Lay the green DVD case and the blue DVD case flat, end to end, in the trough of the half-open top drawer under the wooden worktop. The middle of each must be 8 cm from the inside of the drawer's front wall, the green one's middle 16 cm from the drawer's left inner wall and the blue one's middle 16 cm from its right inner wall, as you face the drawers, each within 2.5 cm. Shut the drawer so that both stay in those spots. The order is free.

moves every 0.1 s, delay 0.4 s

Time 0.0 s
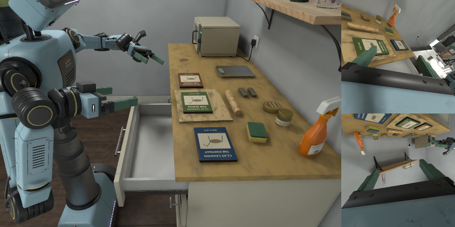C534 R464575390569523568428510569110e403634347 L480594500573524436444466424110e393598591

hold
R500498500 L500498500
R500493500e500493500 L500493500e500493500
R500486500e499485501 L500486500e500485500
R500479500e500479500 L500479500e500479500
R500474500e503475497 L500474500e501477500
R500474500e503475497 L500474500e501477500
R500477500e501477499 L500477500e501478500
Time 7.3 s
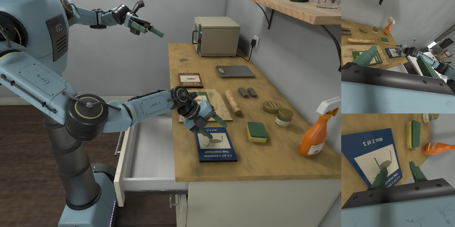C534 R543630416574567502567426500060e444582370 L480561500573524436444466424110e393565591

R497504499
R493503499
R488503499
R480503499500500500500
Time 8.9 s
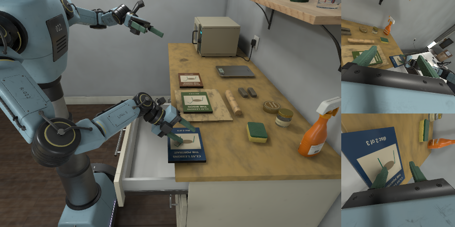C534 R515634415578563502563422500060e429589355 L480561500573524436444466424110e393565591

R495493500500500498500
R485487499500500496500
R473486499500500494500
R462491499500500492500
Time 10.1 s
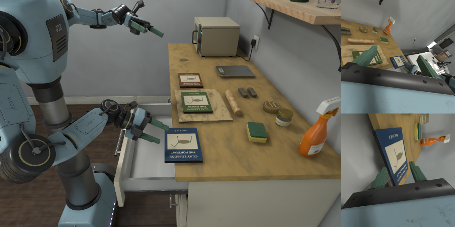C534 R492634415588547501547412500060e415595347 L480561500573524436444466424110e393565591

hold
R507503499
R514507499500500501500
R517508501
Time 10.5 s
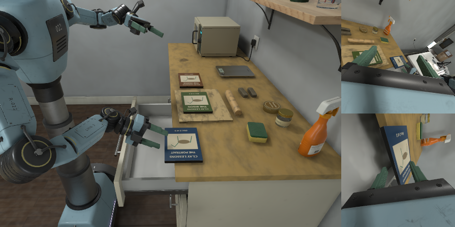C534 R492639415589545501545411500060e413597348 L480561500573524436444466424110e393565591

R516508501
R512506500
R508504500500500500460
R505502500500500500460
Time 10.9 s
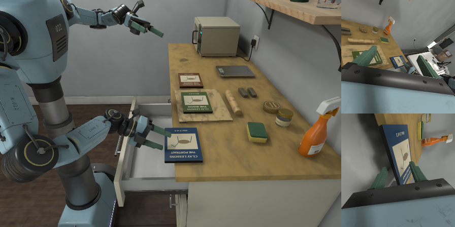C534 R496641415589546501546411500060e414597349 L480561500573524436444466424110e393565591

R503499501500500500460
R502497500500500500469
R502496500
R502497499
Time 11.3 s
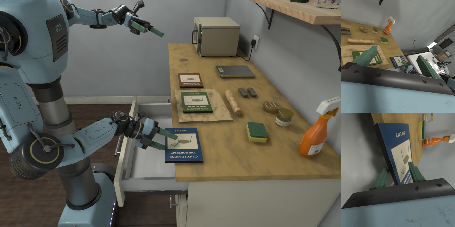C534 R500643415589546501546411500055e417598352 L480561500573524436444466424110e393565591

R503495499
R501489499
R499483500
R498478500
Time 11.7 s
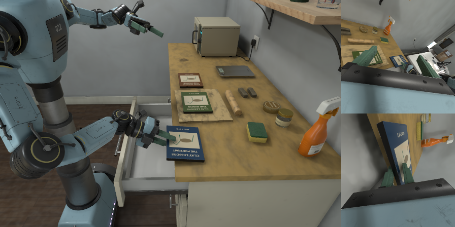C534 R501642415590545501545410500024e417598352 L480561500573524436444466424110e393565591

R498476499
R499478499e507489493
R500483500
R500489500
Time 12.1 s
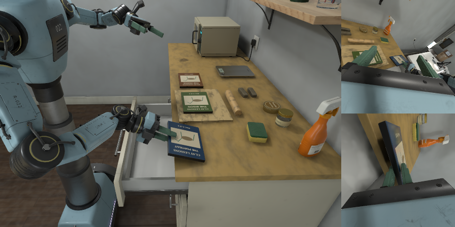C534 R502635415590544501544410500018e418596351 L480561500573524436444466424110e393565591

R500496500500500500496
R500499500500500500505
hold
hold
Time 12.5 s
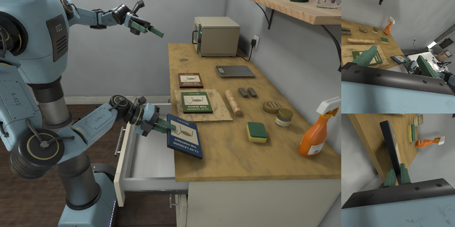C534 R502627415589546501546411500014e420592348 L480562500573524436444466424110e393565591

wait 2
R484497506500500503508
R467494514500500505500
R456492518500500507500
R452493520500500508500
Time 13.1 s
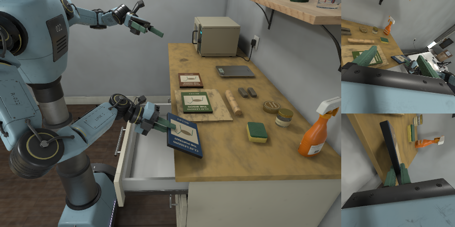C534 R501626415589546501546411500014e420592348 L480561500573524436444466424110e393565591

R456502521500500510500
R464515520500500511500
R485532515500500510500e500510514
R507545508500500508500e502506511
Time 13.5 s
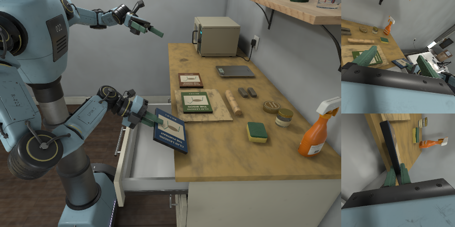C534 R487624421584554501554416500014e419594349 L480561500573524436444466424110e393565591

R520546504500500507500
R524542502500499505500
R527536501500499504500
R527532501500500503500
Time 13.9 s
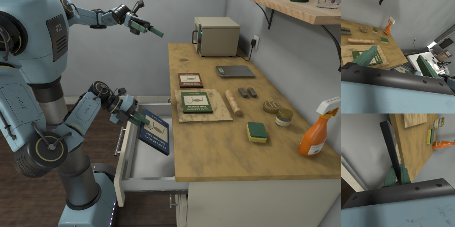C534 R475631428577564501564423501014e418599354 L480561500573524436444466424110e393565591

R525528501500500502500
R520523500500500502500
R511518499500500502500
R502514500500500503500
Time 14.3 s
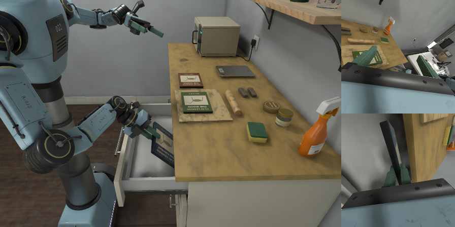C534 R487651429571571501571429501014e420601359 L480561500573524436444466424110e393565591

R496515500500500504500
R494520499500500506508
R493523499500500507508
R493525499500500508508
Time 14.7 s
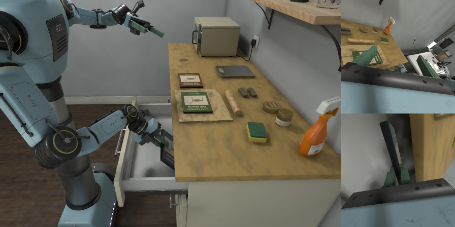C534 R494660429569573501573431501015e422602364 L480561500573524436444466424110e393565591

R493523499500500507508
R493520499500500507508
R494516500500500506508
R496512500500500505508
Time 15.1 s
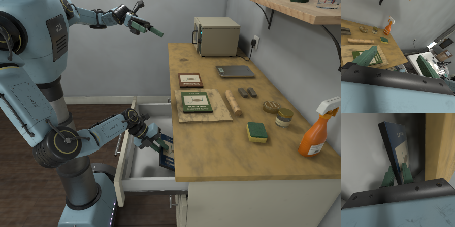C534 R492667429565576501576435500024e422604366 L480561500573524436444466424110e393565591

hold
R499503499499500503514
R499500499
R499498500500500502500
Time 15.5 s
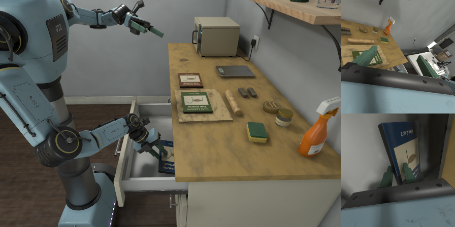C534 R490674429560580501580440500030e421605368 L480561500573524436444466424110e393565591

R497497500
R497496500500500502500
R498490500500500501500
R503483500500500498500e505493494
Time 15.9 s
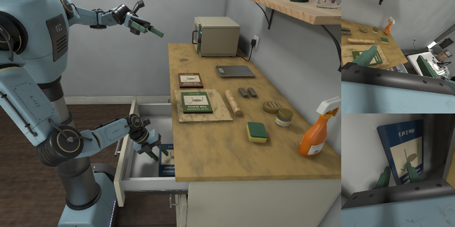C534 R490675429557582501582443501044e422605369 L480561500573524436444466424110e393565591

R512485500500500496500
R521491500500500494500
R522497501500500494500
R520499501500500495500
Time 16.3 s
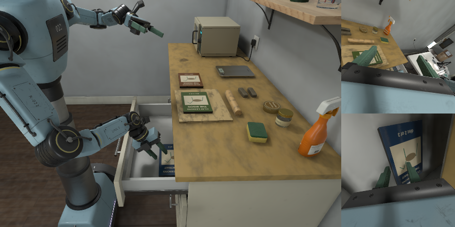C534 R489671429556583501583444501044e422604367 L480561500573524436444466424110e393565591

R511500501
R504500500
hold
hold
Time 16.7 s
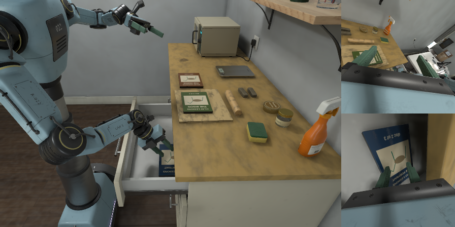C534 R497668429562578501578438501044e425602368 L480562500573524436444466424110e393565591

R505505500500500499500
R510510500500500498500
R508510501
R502507500
R499503500500500501500
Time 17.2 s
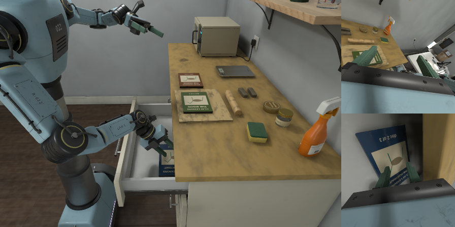C534 R499668429563577501577437501044e425602369 L480561500573524436444466424110e393565591

R497503500500500503500
R492503499500500506500
R487504499500500509500
R482505499500500513500
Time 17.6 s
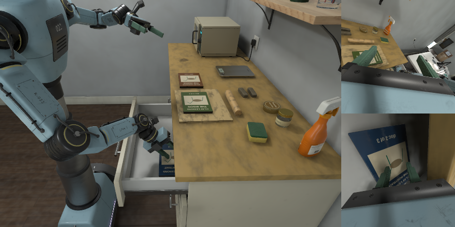C534 R502671429565576501576435501043e426603372 L480561500573524436444466424110e393565591

R478506499500500515500
R476506498500500517500
R476506498500500517500
R475506499500500517500
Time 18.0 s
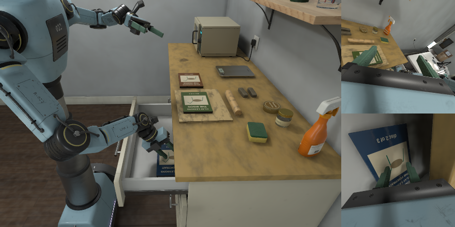C534 R500672429560580501580440501043e426602371 L480561500573524436444466424110e393565591

R474506499500500517500
R474507499500499517500
R476506499500499516500
R482505499499500512500
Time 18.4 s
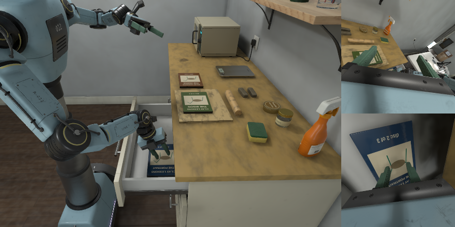C534 R491673429542591501591458501043e428601370 L480561500573524436444466424110e393565591

R489503499499500507500
R495498500500500504500
R498494499
R501494499
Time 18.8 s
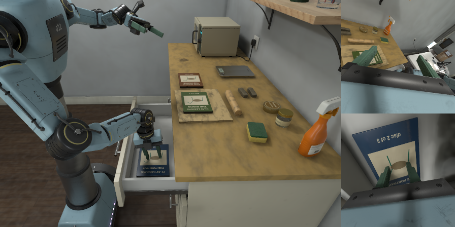C534 R480675428516599501599484501044e429600370 L480561500573524436444466424110e393565591

R500497500
hold
hold
R504482505500500493503
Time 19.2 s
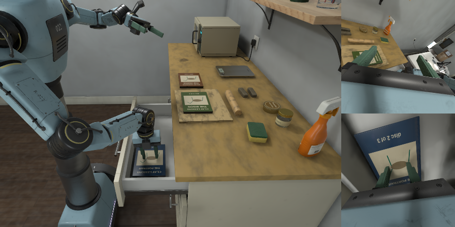C534 R477674428509600500600491501044e429600370 L480561500573524436444466424110e393565591

R508464511500500487506
R511453516500500484500
R512450518500501484504e510490498
R514449523501501485500
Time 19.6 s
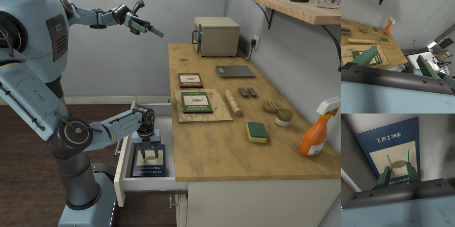C534 R477674428509600500600491501044e429599370 L480561500573524436444466424110e393565591

R514452527500500487503
R514454530500500489500
R515455532500500489500
R519459533500499489500
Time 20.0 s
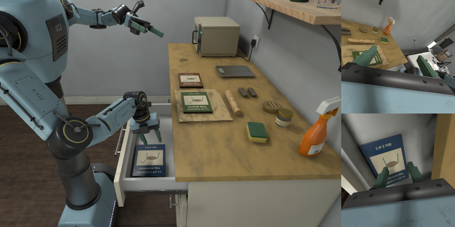C534 R481655434530595500595470501054e431596368 L480561500573524436444466424110e393565591

R524463536500497490503
R532475537501494491500
R539485538502491491500
R542495536502490492500
